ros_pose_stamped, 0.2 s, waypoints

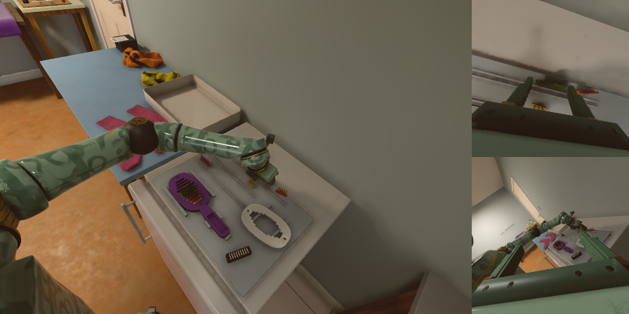R 384 -196 335, 31 95 -5, 87 -30 -39, 110. L 673 249 31, 46 11 -88, 22 -97 0, 68. Camera 300 -51 613, 42 53 -74, 84 -54 10
right_pose: {position: {x: 0.3839, y: -0.1956, z: 0.3351}, orientation: {x: -0.659, y: -0.303, z: -0.466, w: 0.506}}
right_gripper: {position: 0.1100}
left_pose: {position: {x: 0.6735, y: 0.2487, z: 0.0307}, orientation: {x: -0.964, y: -0.109, z: -0.240, w: 0.028}}
left_gripper: {position: 0.0677}

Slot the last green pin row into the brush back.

right_pose: {position: {x: 0.3839, y: -0.1952, z: 0.3353}, orientation: {x: -0.660, y: -0.303, z: -0.466, w: 0.506}}
left_pose: {position: {x: 0.6741, y: 0.2484, z: 0.0303}, orientation: {x: -0.965, y: -0.110, z: -0.237, w: 0.027}}
left_gripper: {position: 0.0437}
